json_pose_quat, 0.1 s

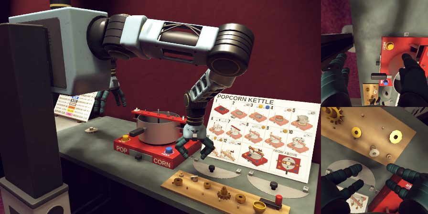R 320 -328 903, 2 0 -100, -46 89 -1, 43, tips 19 -30 114, 19 30 114, -19 30 114, -19 -30 114. L 286 65 1052, 0 0 -100, 100 0 0, 112, tips 19 66 131, 19 -66 131, -19 -66 131, -19 66 131. Base. Camera -400 -687 1301, 79 56 -25, 57 -82 -1
{"right": {"position": [0.320, -0.328, 0.903], "rotation": [0.008, -0.238, 0.971, -0.001], "gripper": 0.043, "thumb": [0.019, -0.030, 0.114], "index": [0.019, 0.030, 0.114], "middle": [-0.019, 0.030, 0.114], "ring": [-0.019, -0.030, 0.114]}, "left": {"position": [0.286, 0.065, 1.052], "rotation": [0.000, 0.708, 0.706, 0.002], "gripper": 0.112, "thumb": [0.019, 0.066, 0.131], "index": [0.019, -0.066, 0.131], "middle": [-0.019, -0.066, 0.131], "ring": [-0.019, 0.066, 0.131]}, "base": [0.000, 0.000, 0.000]}

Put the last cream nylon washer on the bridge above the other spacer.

{"right": {"position": [0.312, -0.332, 0.895], "rotation": [0.010, -0.257, 0.966, -0.002], "gripper": 0.044, "index": [0.019, 0.031, 0.114], "middle": [-0.019, 0.031, 0.114]}, "left": {"thumb": [0.019, 0.065, 0.132]}}
